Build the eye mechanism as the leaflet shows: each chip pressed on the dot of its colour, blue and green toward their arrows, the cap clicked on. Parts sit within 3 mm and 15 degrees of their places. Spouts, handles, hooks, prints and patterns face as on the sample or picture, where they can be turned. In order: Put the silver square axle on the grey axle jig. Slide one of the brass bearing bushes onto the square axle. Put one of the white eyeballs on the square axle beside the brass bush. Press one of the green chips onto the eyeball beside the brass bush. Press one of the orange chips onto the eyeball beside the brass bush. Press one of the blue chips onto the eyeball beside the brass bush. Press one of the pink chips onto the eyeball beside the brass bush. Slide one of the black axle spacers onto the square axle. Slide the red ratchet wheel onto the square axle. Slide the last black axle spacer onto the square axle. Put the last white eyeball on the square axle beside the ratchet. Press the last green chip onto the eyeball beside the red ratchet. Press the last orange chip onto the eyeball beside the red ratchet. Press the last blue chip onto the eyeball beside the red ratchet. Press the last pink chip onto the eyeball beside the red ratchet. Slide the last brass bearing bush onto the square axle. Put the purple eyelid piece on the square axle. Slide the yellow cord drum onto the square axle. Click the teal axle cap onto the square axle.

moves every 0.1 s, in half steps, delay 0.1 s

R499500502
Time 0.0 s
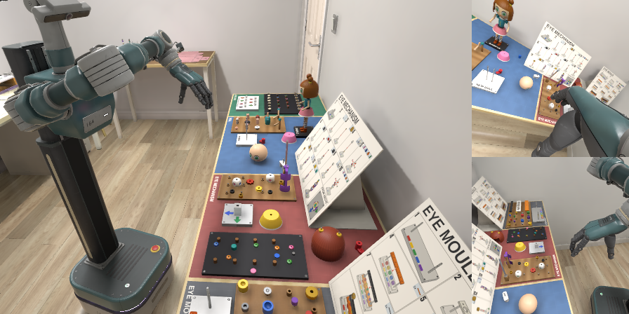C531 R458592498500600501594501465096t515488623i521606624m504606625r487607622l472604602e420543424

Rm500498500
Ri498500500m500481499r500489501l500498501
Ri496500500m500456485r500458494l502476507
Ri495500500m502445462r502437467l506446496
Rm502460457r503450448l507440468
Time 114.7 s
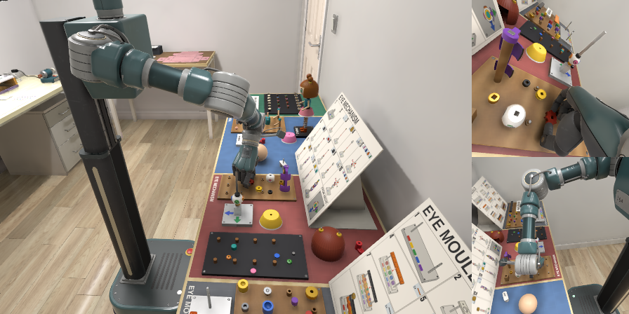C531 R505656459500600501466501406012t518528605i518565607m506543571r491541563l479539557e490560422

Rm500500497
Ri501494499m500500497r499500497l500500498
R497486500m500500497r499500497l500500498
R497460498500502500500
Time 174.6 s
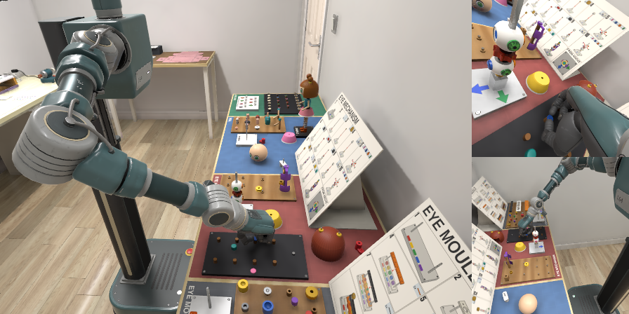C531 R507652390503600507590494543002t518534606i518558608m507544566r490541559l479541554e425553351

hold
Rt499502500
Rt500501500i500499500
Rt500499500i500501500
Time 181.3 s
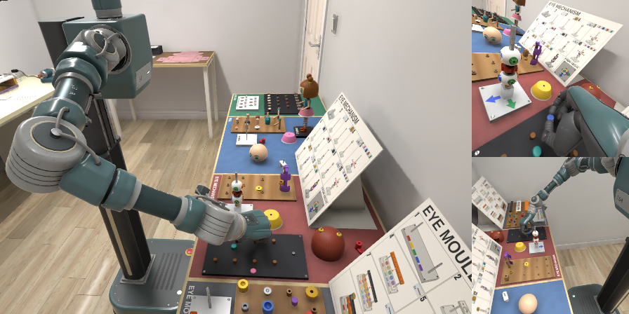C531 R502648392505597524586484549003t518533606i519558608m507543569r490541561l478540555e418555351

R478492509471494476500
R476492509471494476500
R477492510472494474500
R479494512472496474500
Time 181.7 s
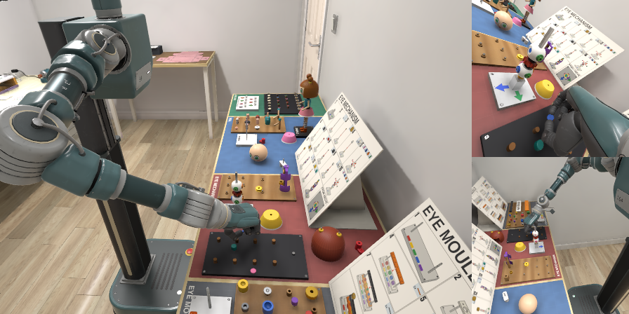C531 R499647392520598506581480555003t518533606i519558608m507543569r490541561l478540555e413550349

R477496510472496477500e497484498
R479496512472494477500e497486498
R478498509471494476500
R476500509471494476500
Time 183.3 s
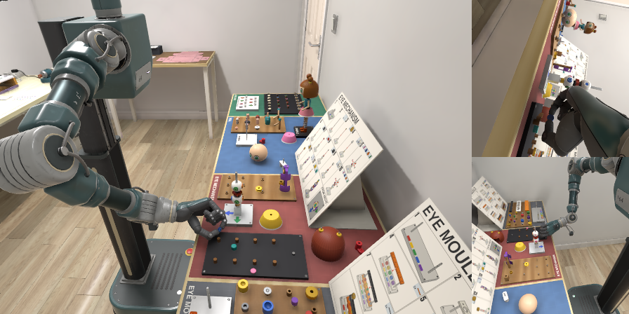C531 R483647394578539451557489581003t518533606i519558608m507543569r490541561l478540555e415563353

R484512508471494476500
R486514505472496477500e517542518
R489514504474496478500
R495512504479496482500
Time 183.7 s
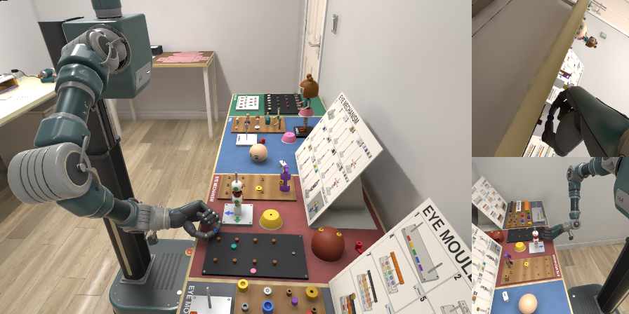C531 R480649395585512449552496585003t518533606i519558608m507543569r490541561l478540555e418572356

R498510503485498486500
R498506503
hold
hold
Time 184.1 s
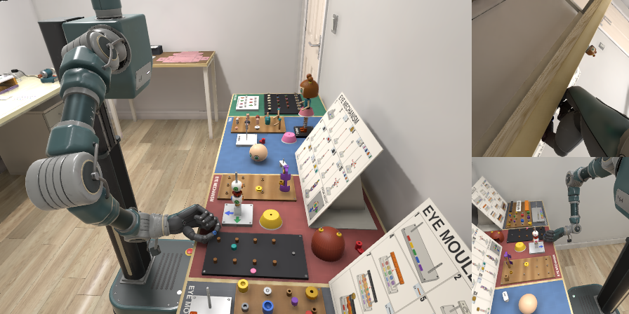C531 R480650396586503449551499586003t518533606i519558608m507543569r490541561l478540555e419575358

hold
R500502500
R500506500
R500508503
R499506502
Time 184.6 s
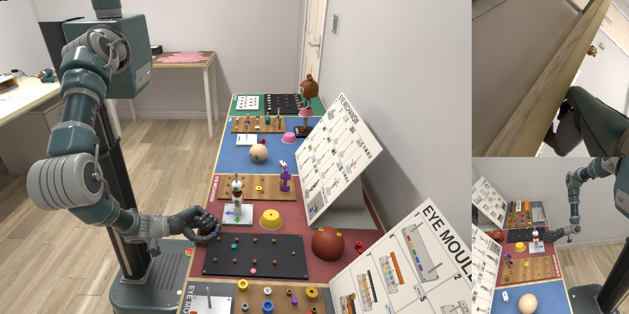C531 R480651396586503449551499586003t518533606i519558608m507543569r490541561l478540555e419576358

R499504502
R499498502
R499498502
hold
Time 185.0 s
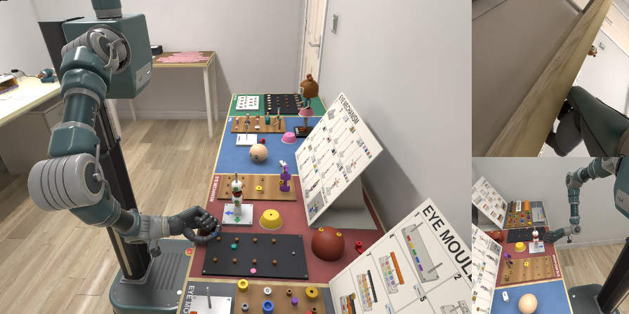C531 R480652395586504449551499586003t517533606i519558608m507543569r490541561l478540555e419576359

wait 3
Rt501502499i500498499m500500499
Rt501501500i500499500
Rt500499500i500501500m500500501
Rm500500501
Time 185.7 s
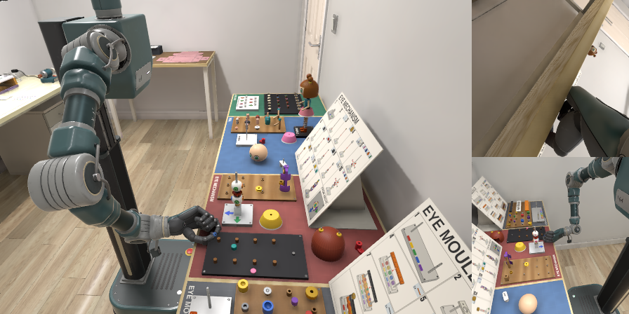C531 R480652395586504449551499586003t518533606i519559609m507543568r490541561l478540555e419576359

Rt500498500i500502499
Rt500497501i500502500
Rt500495500i500504500
Rt499494501i499506500m500500502r500500502l500500502
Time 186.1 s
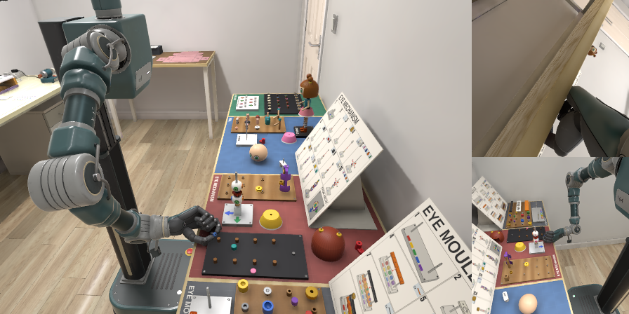C531 R480652395586504449551499586008t518529607i519562608m507543569r490541561l478540555e419576359

Rt500496500m500500504r500499503l501499503
Rt500499500r500499503
Rt500502499m500500503r500500502l500500502
Rr500500502l500500501
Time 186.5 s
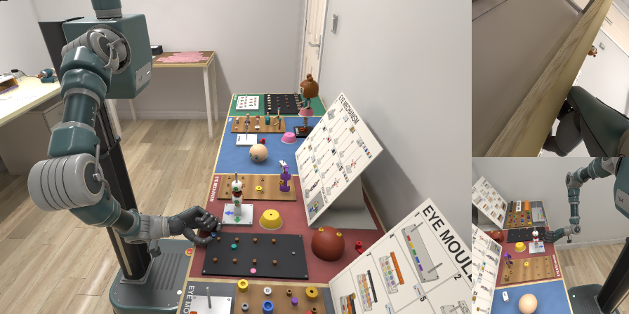C531 R480652395586504449551499586014t517526607i518567608m507543573r490540564l479539558e419576359

Rt500501500l500500501
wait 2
R499488502500500503500i500499499
R499476502503500510500t500501500i500499500
R499472504508504519500i500499500
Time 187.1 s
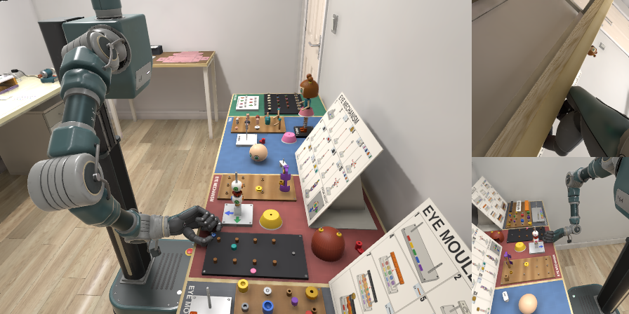C531 R480650395586505449551499586012t517527607i518566608m507543574r490540566l479539559e419573357

R501476506514506528500
R501478508516506535500
R502476511518508536500
R500478513519508534500
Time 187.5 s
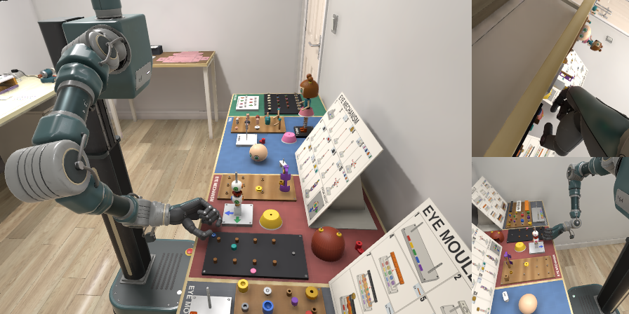C531 R480646396580528447554502584011t517528607i518566608m507543574r490540566l479539559e415563353

R502478511519508534500
R501482508519508534500
R501484508519510534500
R502486507520510533500
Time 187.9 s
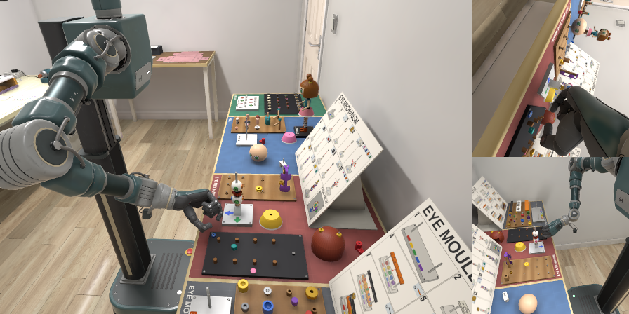C531 R480643398564557449559505580011t517528607i518566608m507543574r490540566l479539559e412554350

R501488506522510531500
R500494503522510531500
R499496502523510532500
R498500499524512531500
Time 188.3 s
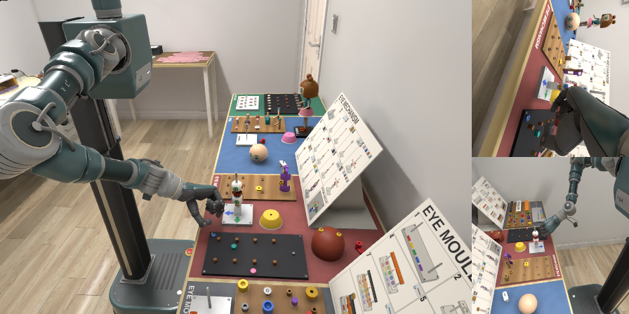C531 R480643399545577455563507577011t517528607i518566608m507543574r490540566l479539559e410548349

R500502497526512529500
R496508495527512528500
R496512492528512526500
R496518492531510526500
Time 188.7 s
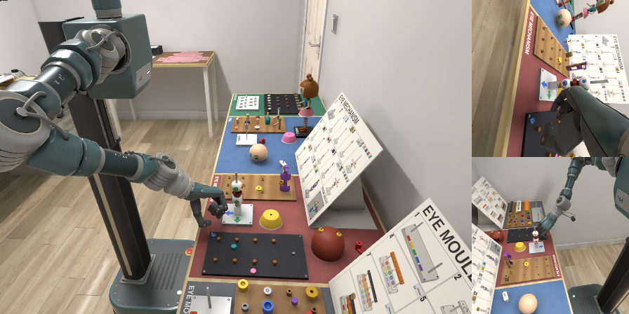C531 R479645398525592469568506573011t517528607i518566608m507543574r490540566l479539559e409545349

R497520490532510521500
R496520492528508516500
R495518496522506511500
R497510500
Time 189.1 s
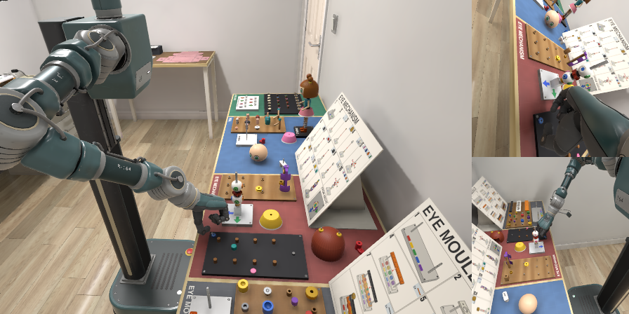C531 R478649397512598485571502570011t517528607i518566608m507543574r490540566l479539559e409544349

R498504503504500501500
R498500503
hold
hold
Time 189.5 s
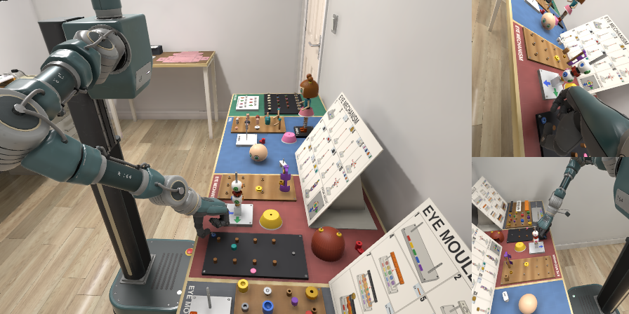C531 R478650397511599489572500570011t517528607i518566608m507543574r490540566l479539559e410544349

hold
hold
R498506503t500501499i500499499
R496514505t500502499i500497499m500500498r500501498l500500498
R498520503t500500499i500499500m499500500r500501500l501500500
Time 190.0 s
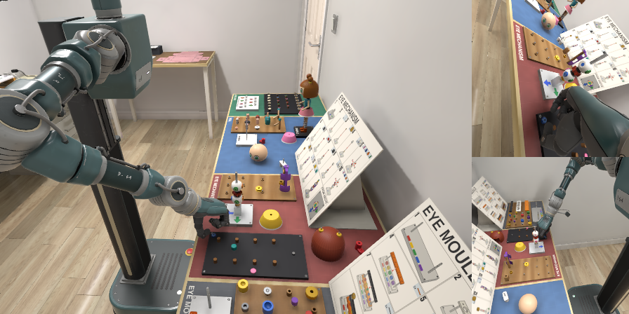C531 R478651397511599489572500570010t517529606i518565607m507543574r490540565l478539559e410545349

R498520503t500501500i500498500m500500499r500500499l501500499
R499516502499502502500i500499500m500500501r500500501l500500501
R498510503t500502500i500498499m500500499r500500499l500500499
Rt500500501i500501501m500500501r500500501l500500501
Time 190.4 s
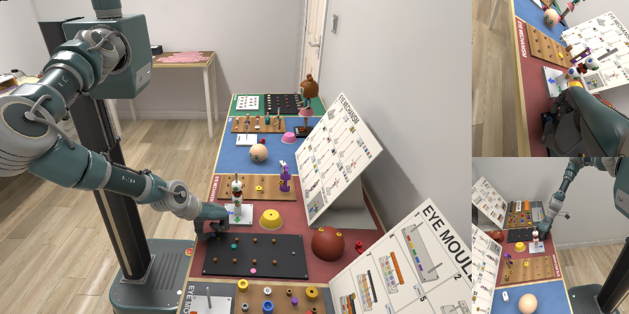C531 R478655397510599488572501569008t517530606i518563607m506543573r490541565l479539559e412548349

Ri500501501
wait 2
R499500502t500505500i500495500
hold
Ri500495500
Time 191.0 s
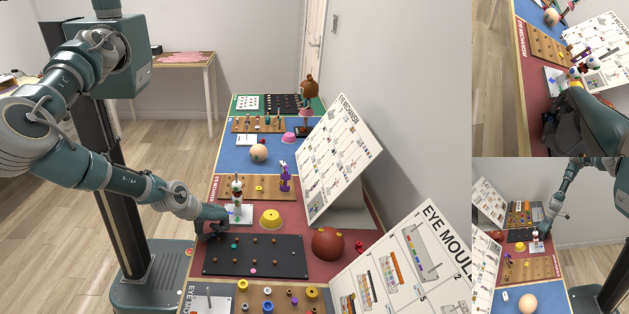C531 R478655397510599488572501569005t517532607i518561608m507543574r490540566l479539559e412548349

Ri501495500
Rt500500499i500497500
Rt501499498i501498498m500500499r500500499l500500499
Rt501501498m500500497r500500497l500500497
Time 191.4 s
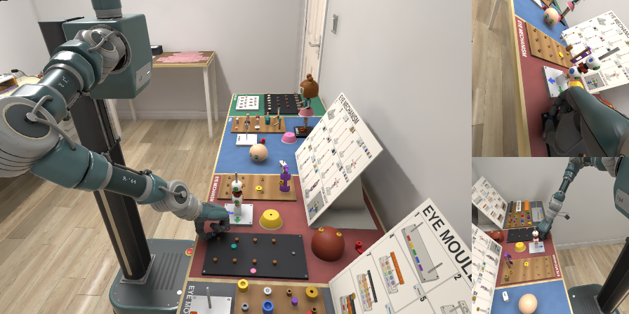C531 R478655397510599488572501569002t517533606i518558608m507543574r490540566l479539559e412548349

Rt501503498i501497498
Rt500503499m500500497r500500497l501500497
Ri500496499m500500497r500500497l501501498
Rm500500497l500501498
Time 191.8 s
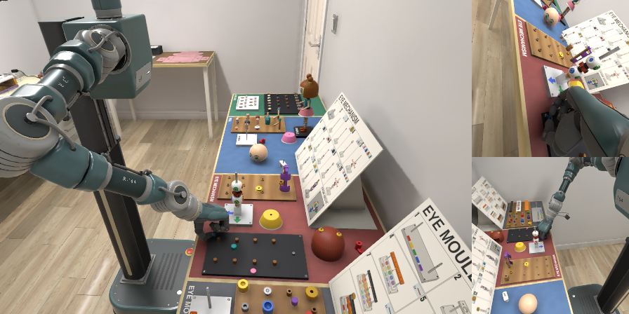C531 R478655397510599488572501569002t518534606i519558608m507543570r490540562l479539556e412548349

Rr500501498
Rm500501498
R498496503497498498500
R498488503493494492500
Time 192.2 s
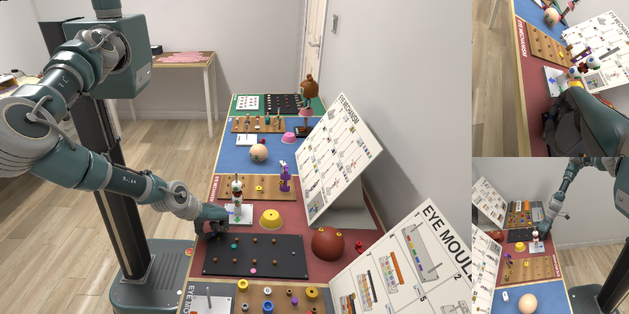C531 R478655397510599488572501569002t518534606i518558608m507544567r490541560l478540554e412548349

R497484508488488489500
R497482510482482484500
R499484514477478480500
R501484516476478479500
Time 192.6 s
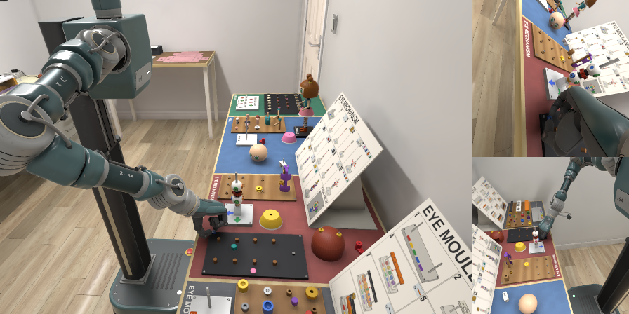C531 R478651398523595478563502577002t518534606i518558608m507544567r490541560l478540554e410547349

R503484520476478479500
R504482521476478479500
R504482521476478479500
R503482520476478479500
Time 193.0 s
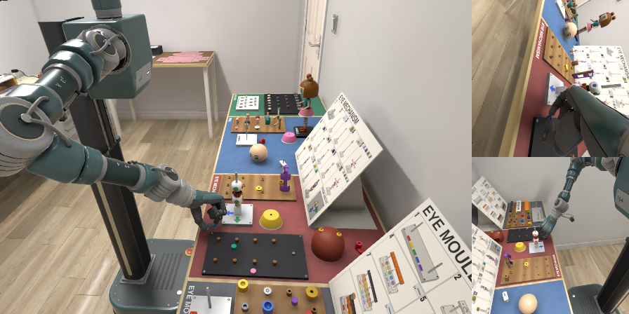C531 R479648401539587469553507585002t518534606i518558608m507544567r490541560l478540554e410548349

R504482521476476479500
R504482521477476480500
R504480521477478480500
R504480521476478479500
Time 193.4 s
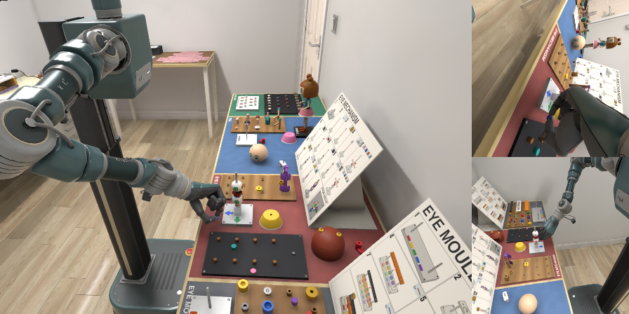C531 R481643405559572463538516591002t518534606i518558608m507544567r490541560l478540554e410549349

R504480521476478479500
R504480521476478479500
R503480520476478479500
R503480520476478479500e507502500
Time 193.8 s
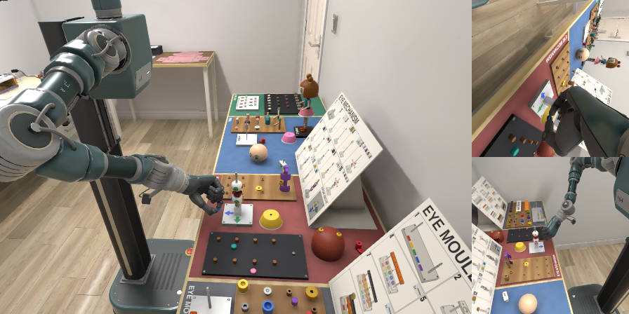C531 R483639409572557462528526592002t518534606i518558608m507544567r490541560l478540554e411551350

R504482518476478479500
R506480519476476479500
R501482518477476480500
R502482517478478479500
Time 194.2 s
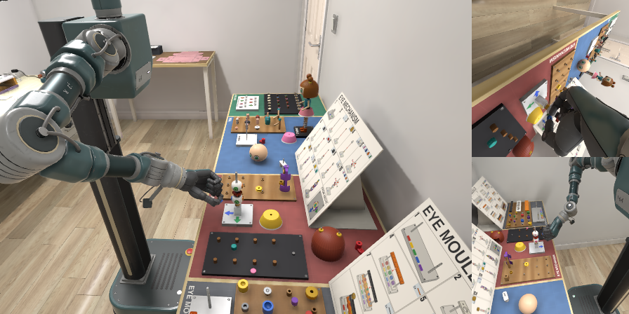C531 R485634413587537468516540590002t518534606i518558608m507544567r490541560l478540554e412552350

R502484517477478478500
R504484515476478479500
R504486515476478479500
R503486512476478479500
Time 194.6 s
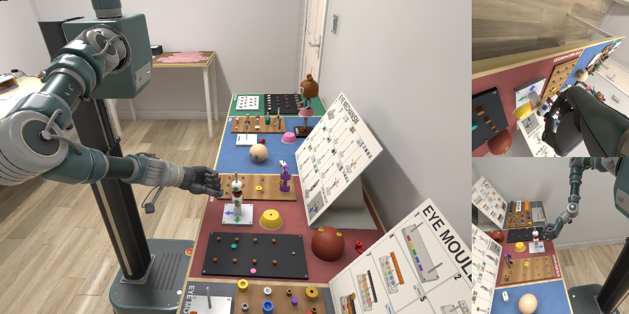C531 R486630416596518478510553584002t518534606i518558608m507544567r490541560l478540554e412554350

R503488512476478479500
R504488511476478479500
R504490511477478480500
R504492508477478480500
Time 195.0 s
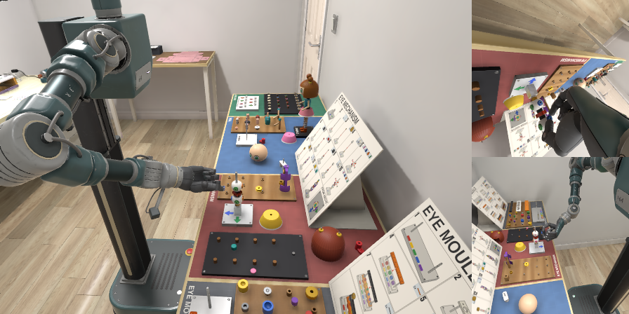C531 R487627418599503490506565576002t518534606i518558608m507544567r490541560l478540554e412554350

R505496504479480482500
R506498502484484485500
R503498502490490490500
hold
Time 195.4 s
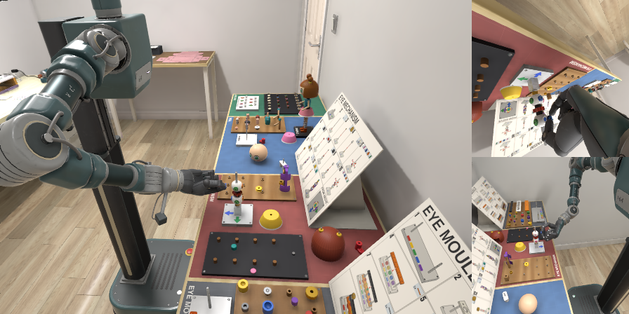C531 R488626419599490504505574567002t518534606i518558608m507544567r490541560l478540554e412554350

hold
R506500502t500503499i501495497l500500499
R513502502t500505498i501493496m500500499r499501498l500501498
R516502502m500500497
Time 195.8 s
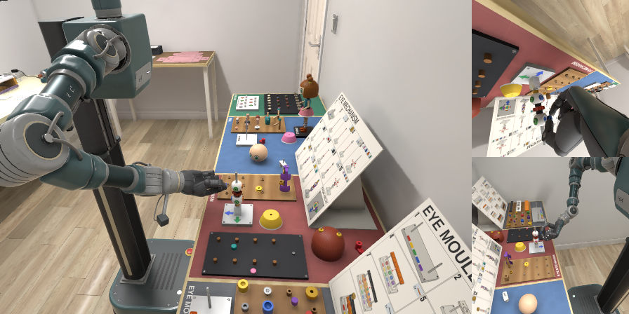C531 R489626419599489504505574567002t518533607i518558608m507544567r490541560l478540554e413555350

R513500502t500507497i501493496r500501497l500501498
R512498501m500501498r500501498
R512498501
R509500502
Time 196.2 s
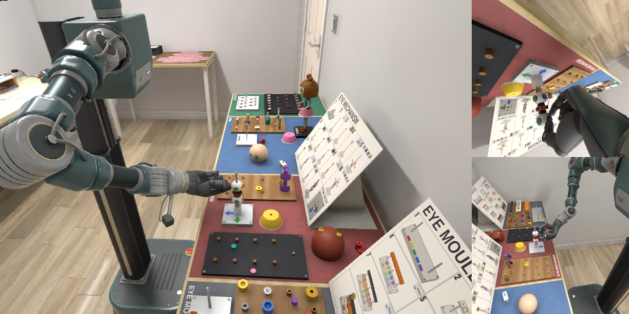C531 R492626419599489504505574567003t517533607i518557608m507545564r490543557l478541552e414555350

R507500500
hold
hold
R500498503
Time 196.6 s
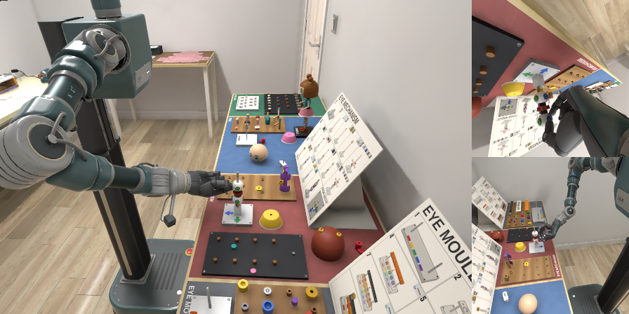C531 R493627419599490504505574567003t517533607i518557607m507545563r490543557l478541551e414556351

R498498503
R495498504
R492498504
R492500504
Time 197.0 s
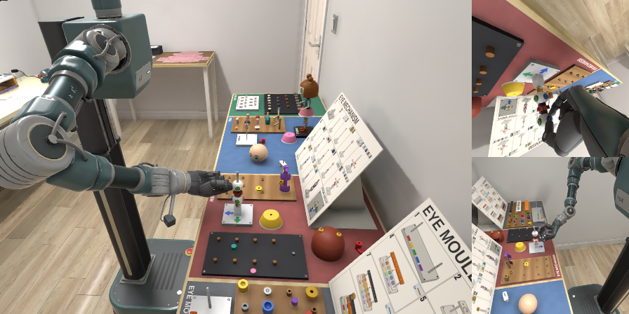C531 R492626419599489504505574567003t517533607i518557608m507545563r490543557l478541551e414555350

R493500502
hold
R496498502
R495498504
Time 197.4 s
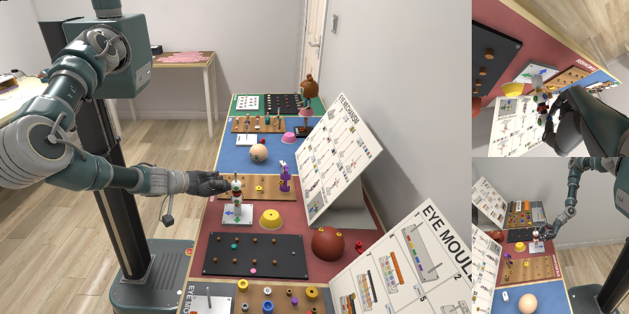C531 R491626419599489504505574567003t517533607i518557608m507545563r490543557l478541551e414555350

R493500502
hold
R496500502
hold
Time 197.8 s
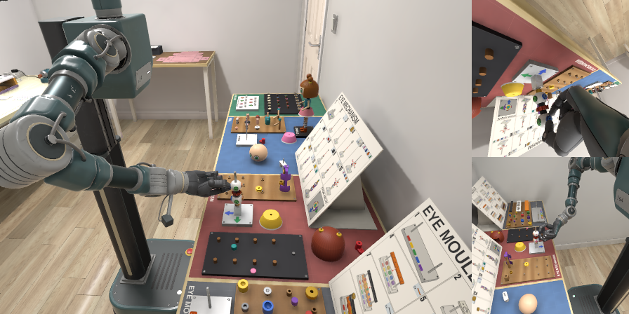C531 R491626419599489504505574567003t517533607i518557608m507545563r490543557l478541551e413555350

Rt502507496i501494497m500500499r500500499l500500499
Rt501506497i501495498
R499498502t500502499i500498499m499500500l501500500
R503498502t500499500i500501500m500500501r500500501l500500501
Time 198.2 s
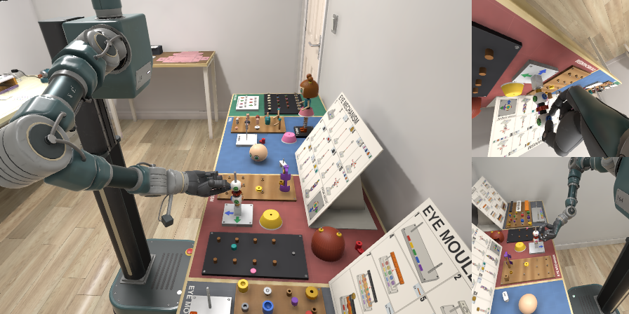C531 R491626419599490504505574567003t517533607i518557608m506545563r490543556l478542551e413555350

R504498501t500498500i500502500
Rt500497500i500503500
Rt500495501i499506500m500499503r500499502l501499502
Rt500498500m500499506r500498504l501499504
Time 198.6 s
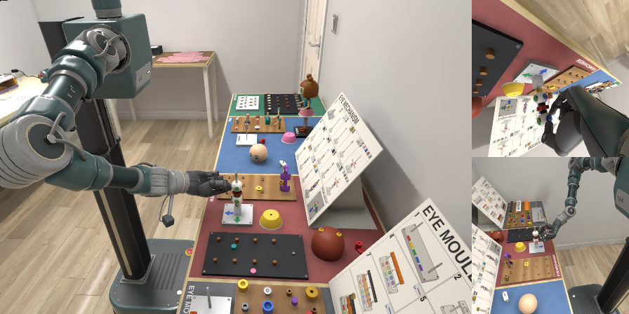C531 R492626419599489504505574567009t517529607i518562608m507544565r490542558l478541553e413555350

Rt500501499i499502499m500499507r500499504l501498505
R488498503502502501500t501500499i500502500m500500506l500500503
R474498505503504502500m500500504r500500502l500500503
R471496506511508508500t500499500r500500502
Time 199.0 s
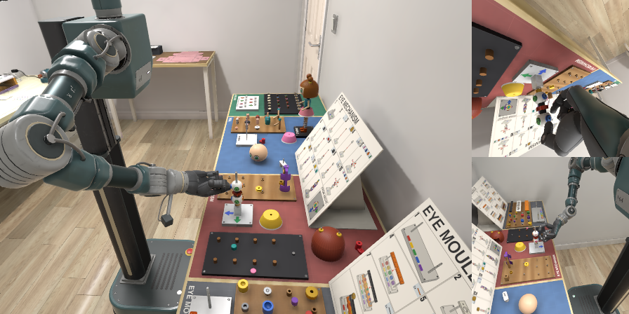C531 R489626419599490503505573568009t518530606i518564608m507544572r490541562l478540557e413555350

R478492503519514514500m500500502r500500502
R485488496523518520500r500500502
R492482491524520521500r500500502l501499501
R496476485524522521500
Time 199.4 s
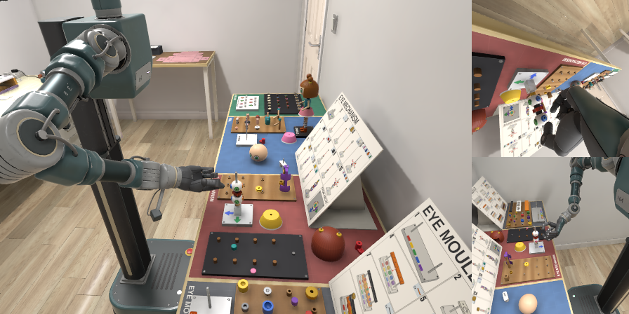C531 R486625417599504491505563578010t517529607i518565608m507544574r490541564l478540559e410551350

R500474480524522521500r500499501
R504472478526522519500r500499501
R509470474526522519500
R513470470524522518500
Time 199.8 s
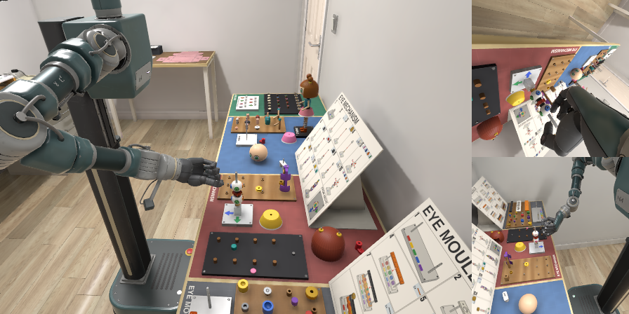C531 R487620412595521477510548587010t517529607i518565608m507544574r490540566l479539559e407543349

R514472468523524520500
R517474468524524521500
R517476468526524519500
R518480466524524518500
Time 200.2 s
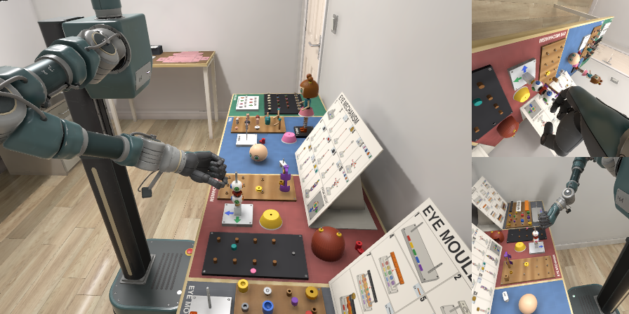C531 R490615404586539467519534592010t517529607i518565608m507544574r490540566l479539559e402536349

R518484466524524518500
R518490466524524518500
R517494468524524518500
R517496468524524518500
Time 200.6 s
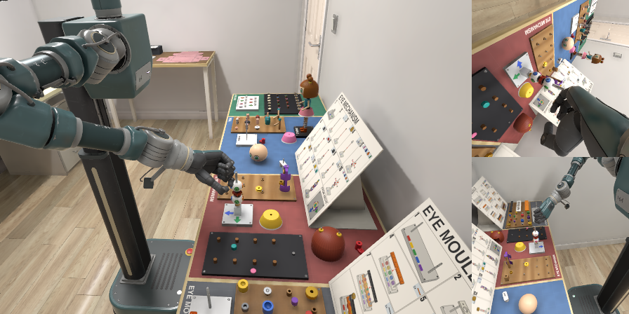C531 R493614396573556462532522592010t517529607i518565608m507544574r490540566l479539559e400532349

R516500469524526518500
R516506469524526518500
R517510470524526518500
R516514469524524518500
